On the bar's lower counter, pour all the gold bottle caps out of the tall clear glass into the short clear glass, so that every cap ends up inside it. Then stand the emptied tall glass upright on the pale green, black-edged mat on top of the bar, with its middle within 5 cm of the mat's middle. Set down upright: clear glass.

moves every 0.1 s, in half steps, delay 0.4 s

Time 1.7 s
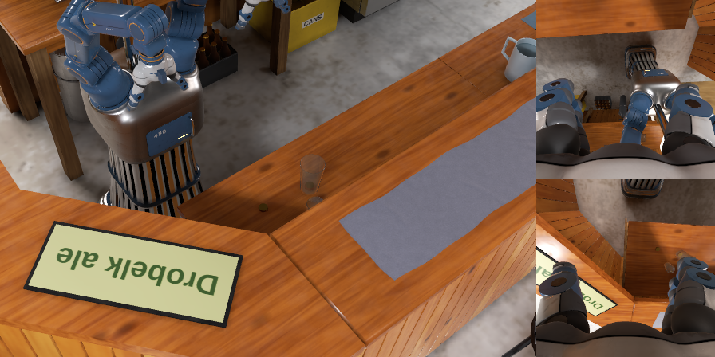C553 R441808545500600500579500561115t500428616i515570617m485570617e389790589 L507799615500600500421500439115t500572616i515429617m485429617e474785672

hold
R505502505502502498500
R514504511505506497500
R529508517507512493500
R546512525510518490500
R557518533512522488500
R562522538515526486500
R564524538517528485500
R564524538519528483500 L498498502
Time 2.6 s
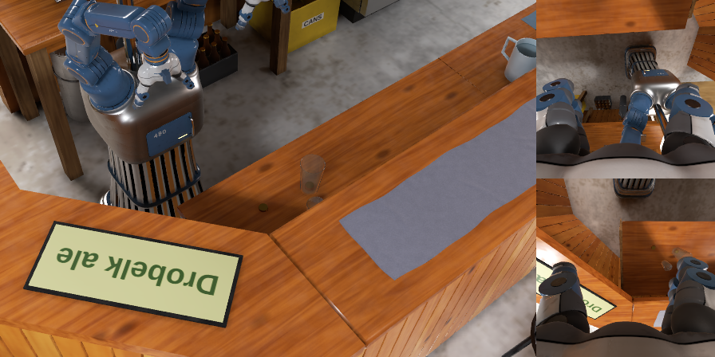C553 R446809548504600504583495556115t500428616i515570617m485570617e390790589 L507799615500600500421500439115t500572616i515429617m485429617e474785672

R563526536517528483500
R561528535517530483500
R559528535517530483500
R556530530517528483500
R554532528517528483500
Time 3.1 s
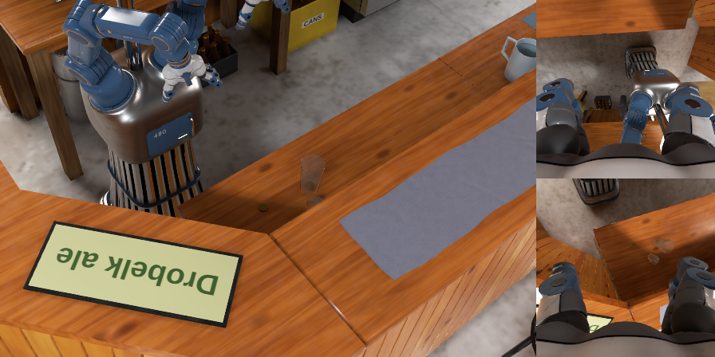C553 R464815558520597516592476531115t500428616i515570617m485570617e393791589 L507799615500600500421500439115t500572616i515429617m485429617e474785672

R552532528517530483500
R550532527517530483500
R548534525517528483500
R546536525517528483500
R545536522517530483500 L500500500
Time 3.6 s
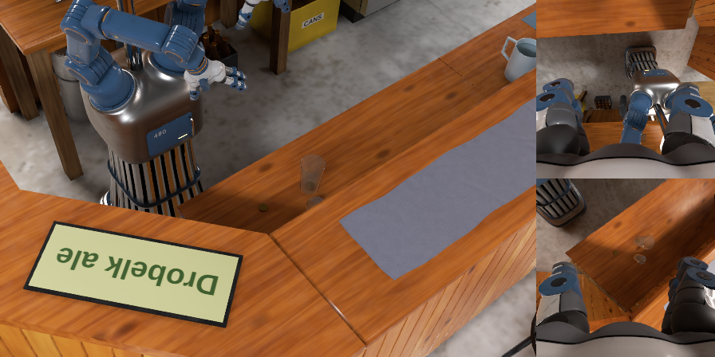C553 R480824567539589524591460500115t500428616i515570617m485570617e391790590 L507799615500600500421500439115t500572616i515429617m485429617e474785672

R543538520517530483500
R541540520515528482500
R539540519515528482500
R537540519517530483500
R538542517517530483500
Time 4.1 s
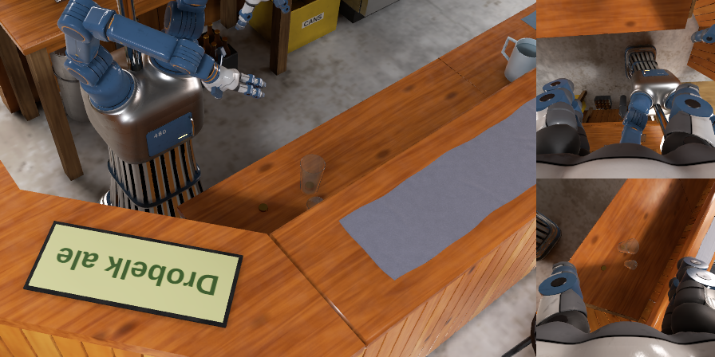C553 R493834574559577524580449467115t500428616i515570617m485570617e389789591 L507799615500600500421500439115t500572616i515429617m485429617e474785672

R536544517517528483500
R534546516517528485500
R534546514517528485500
R532548514517528483500
R528550511517530483500
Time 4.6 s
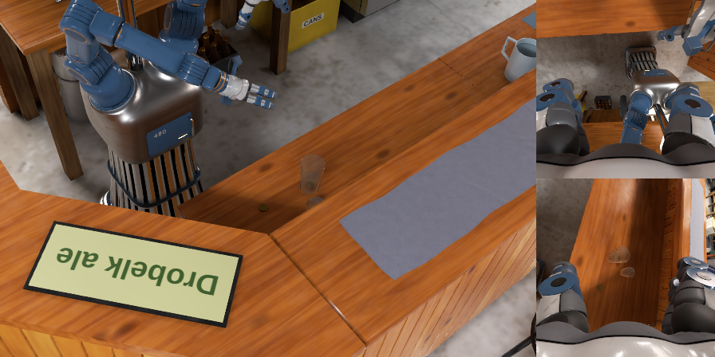C553 R504846579576563517558446439115t500428616i515570617m485570617e390790590 L507799615500600500421500439115t500572616i515429617m485429617e474785672

R527550509515530484500
R527550507515530484500
R527550507517528483500
R527552507517528483500
R523554506517530483500
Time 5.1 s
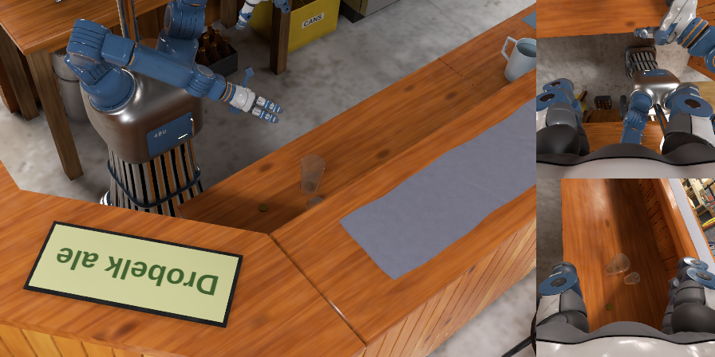C553 R513859583587549503531451418115t500428616i515570617m485570617e395798579 L507799615500600500421500439115t500572616i515429617m485429617e474785672

R521556506517530483500
R522558504517528483500
R520560504517528483500
R518562501517530483500
R518564499517530485500
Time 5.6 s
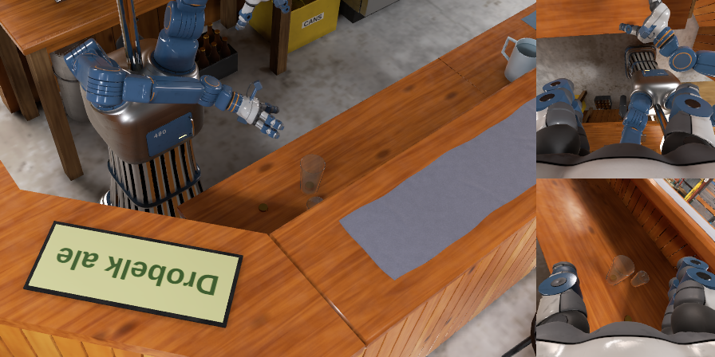C553 R520874585592536485500464407115t500428616i515571617m485570617e405820563 L507799615500600500421500439115t500572616i515429617m485429617e474785672

R518568499517528485500
R516568499517528485500e546596514
R513566498515528484500e541588520
R511560496513524486500e531574522
R509548497510518490500
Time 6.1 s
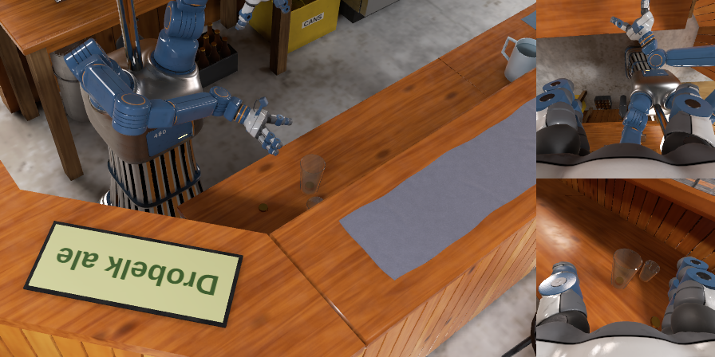C553 R525891585590526465469482407115t500428616i515571617m485570617e419844559 L507799615500600500421500439115t500572616i515429617m485429617e474785672

R504532499507512493500
R502518498505508497500
R500508500
hold
hold
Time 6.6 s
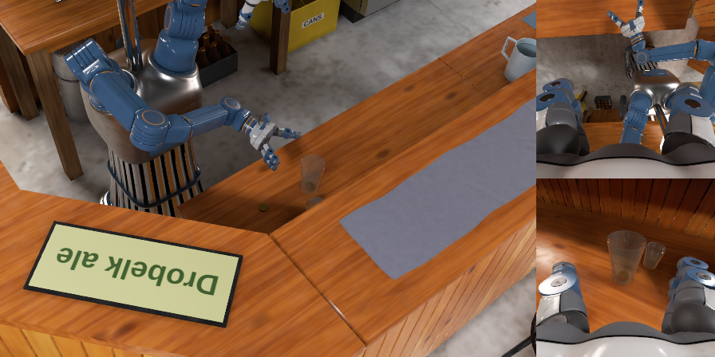C553 R528907584584521449448499414115t500428616i515570617m485570617e428866564 L507799615500600500421500439115t500572616i515429617m485429617e474785672

R500500500
R507502497t500505500i500494500m500494500
R514506492t500511500i500488500m500488500
R523514488t500507502i500499501m500499501
R531522483t500507502i500495501m500495501
R540526479t500501499i500498499m500498499
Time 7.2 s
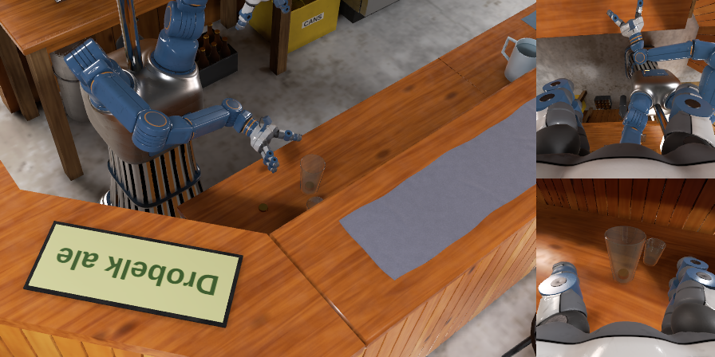C553 R529909584582521448446500416115t500428616i515570617m485570617e430868565 L507799615500600500421500439115t500572616i515429617m485429617e474785672

R545530474i500498499m500498499
R548530470t500500498i500499498m500499498
R548526470t500502499i500498499m500498499
R544520471t500505501i500496501m500496501
R536514478t500501500i500499500m500499500
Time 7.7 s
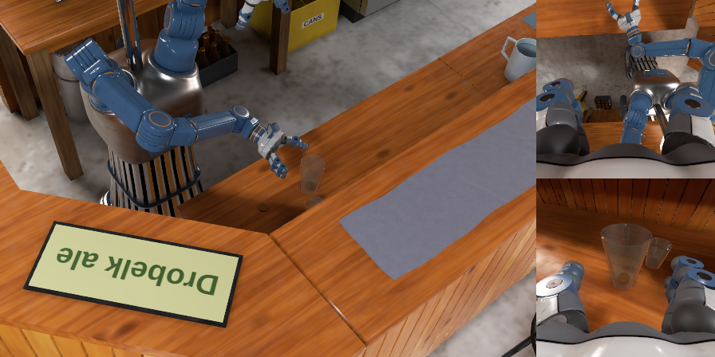C553 R536914580582521448446500416102t500438618i515562619m485562619e433871568 L507799615500600500421500439115t500572616i515429617m485429617e474785672

R525510484t500504501i500497501m500497501
R516506491t500509501i500492501m500492501
R507502493t500501500i500500499m500500499
Rt500504500i500497500m500497500
Rt500495499i500503499m500503499
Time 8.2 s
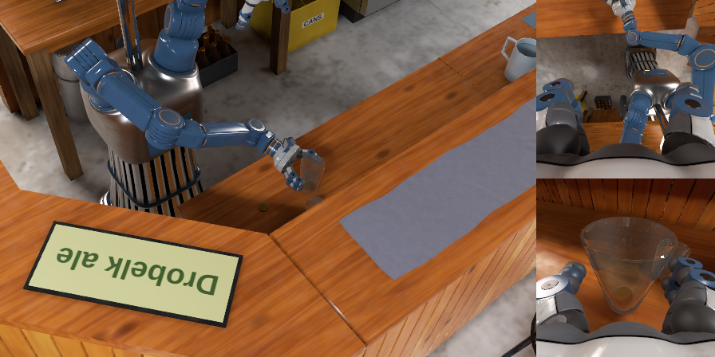C553 R548920572582521448446500416096t500440617i515559618m485559618e438876575 L507799615500600500421500439115t500572616i515429617m485429617e474785672

R500498502
hold
hold
hold
R500498502
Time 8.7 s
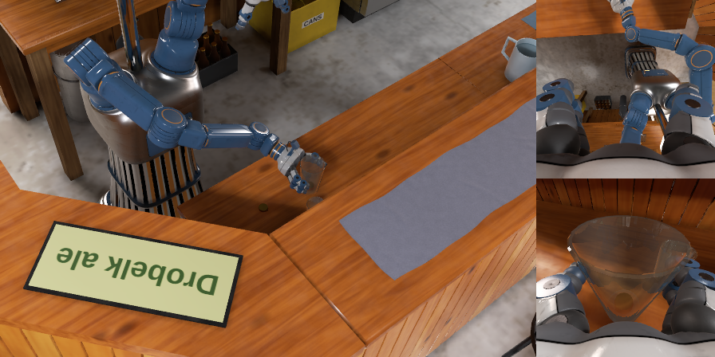C553 R551921571583521448446500416089t500445617i515556618m485556618e439877577 L507799615500600500421500439115t500572616i515429617m485429617e474785672

Ri500501500m500501500
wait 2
Rt500504500i500495500m500495500
Rt500510500i500489500m500489500
Rt500511500i500489500m500489500
Rt500511500i500489500m500489500
Rt500510500i500489500m500489500
Rt500511500i500488500m500488500
Rt500511500i500489500m500489500
